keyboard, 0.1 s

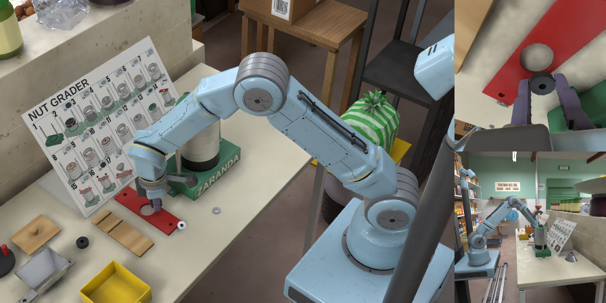R -177 1060 887, 0 100 -1, -27 0 96, 29. Base. Camera 1091, 0 70 71, 100 0 0

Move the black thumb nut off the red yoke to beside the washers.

> d7 r8 s3 x29
